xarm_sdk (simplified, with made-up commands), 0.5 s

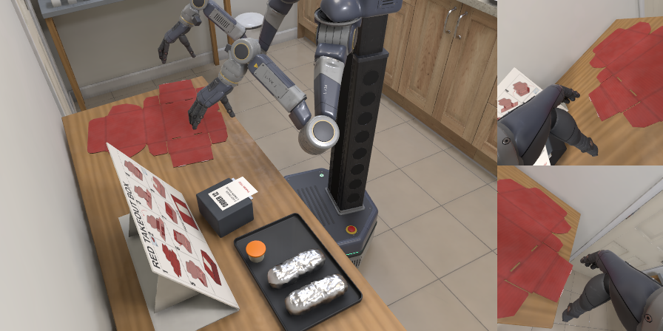R 515 -291 113, 0 0 -100, 100 0 0, 96, tips 15 -12 123, 21 106 124, 4 106 125, -13 107 122, -28 104 102. L 461 209 158, 0 0 -100, -100 0 0, 96, tips 15 12 123, 21 -106 124, 4 -106 125, -13 -107 122, -28 -104 102. Base. Camera 558 1266 916, -13 -73 -67, -97 24 -6
right.set_servo_cartesian([515.3, -290.7, 113.4, -179.9, 0.0, 90.0])
right.set_gripper_position(850)
right.move_thumb(15.0, -12.0, 123.1)
right.move_index(21.1, 105.6, 124.2)
right.move_middle(4.0, 106.3, 125.3)
right.move_ring(-12.5, 106.7, 121.6)
right.move_little(-28.1, 104.4, 102.2)
left.set_servo_cartesian([461.1, 209.0, 158.0, 179.9, 0.0, -90.0])
left.set_gripper_position(850)
left.move_thumb(15.0, 12.0, 123.1)
left.move_index(21.1, -105.7, 124.2)
left.move_middle(4.0, -106.2, 125.3)
left.move_ring(-12.5, -106.9, 121.5)
left.move_little(-28.1, -104.4, 102.2)
base.move(0.0, 0.0, 0.0)

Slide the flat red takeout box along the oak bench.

right.set_servo_cartesian([549.1, -285.8, 112.9, -175.8, 1.2, 105.9])
right.set_gripper_position(713)
right.move_thumb(15.0, -3.2, 124.3)
right.move_index(21.1, 92.5, 125.6)
right.move_middle(4.0, 93.2, 125.3)
right.move_ring(-12.5, 93.5, 121.7)
right.move_little(-28.1, 95.3, 107.2)
left.set_servo_cartesian([513.5, 205.7, 140.9, 175.8, 1.0, -105.8])
left.set_gripper_position(716)
left.move_thumb(15.1, 3.2, 124.3)
left.move_index(21.1, -92.5, 125.6)
left.move_middle(4.0, -93.2, 125.3)
left.move_ring(-12.5, -93.7, 121.6)
left.move_little(-28.1, -95.4, 107.2)
base.move(0.1, -0.1, 0.0)
